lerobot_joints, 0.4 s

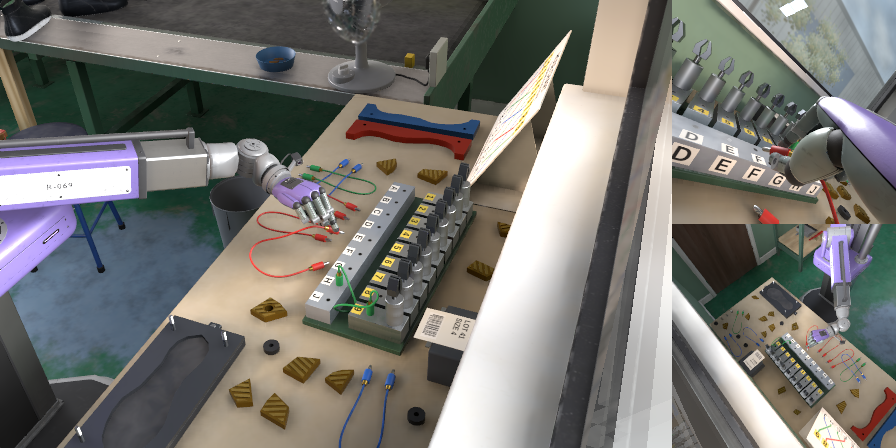R joints -47 79 104 -79 -66 101, 646 361 89, 60 -18 -78, 71 -34 62, 0, tips 18 42 122, 15 65 123, 7 32 71, -8 29 64, -17 31 57. Torso joints 590. Base. Camera 1142 -647 962, -34 71 -61, 92 40 -4
{"j1.pos": -46.9, "j2.pos": 78.8, "j3.pos": 104.2, "j4.pos": -79.0, "j5.pos": -65.9, "j6.pos": 100.8, "grip.pos": 0, "thumb_x.pos": 18.3, "thumb_y.pos": 42.3, "thumb_z.pos": 122.1, "index_x.pos": 15.2, "index_y.pos": 65.5, "index_z.pos": 122.6, "middle_x.pos": 6.6, "middle_y.pos": 32.5, "middle_z.pos": 71.1, "ring_x.pos": -7.7, "ring_y.pos": 29.3, "ring_z.pos": 64.3, "little_x.pos": -17.0, "little_y.pos": 30.8, "little_z.pos": 57.0, "t1.pos": 589.9, "forward.pos": 0.0, "left.pos": 0.0, "turn_left.pos": 0.0}

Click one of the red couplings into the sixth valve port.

{"j1.pos": -42.9, "j2.pos": 80.4, "j3.pos": 78.5, "j4.pos": -77.6, "j5.pos": -48.9, "j6.pos": 74.6, "grip.pos": 0, "thumb_x.pos": 18.7, "thumb_y.pos": 58.8, "thumb_z.pos": 114.5, "index_x.pos": 17.2, "index_y.pos": 50.6, "index_z.pos": 119.8, "middle_x.pos": 6.6, "middle_y.pos": 32.3, "middle_z.pos": 69.8, "ring_x.pos": -8.6, "ring_y.pos": 29.7, "ring_z.pos": 63.6, "little_x.pos": -16.0, "little_y.pos": 30.9, "little_z.pos": 58.2, "t1.pos": 589.9, "forward.pos": 0.1, "left.pos": -0.1, "turn_left.pos": 0.0}
